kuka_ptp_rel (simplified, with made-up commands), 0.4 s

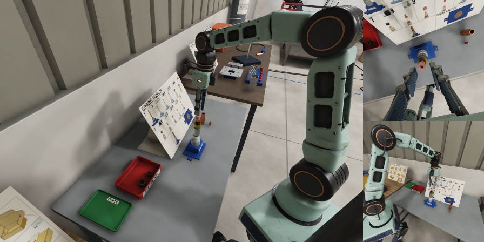R joints -6 15 5 96 -1 68 -25, 492 80 258, 1 1 -100, 58 -82 0, 34. Torso joints 302. Base. Camera -54 491 721, 68 -40 -62, -49 -87 3

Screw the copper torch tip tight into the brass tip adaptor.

PTP_REL {A1 5.14, A2 4.52, A3 -2.58, A4 -8.19, A5 0.34, A6 3.58, A7 -5.11}
GRIP(31.1)
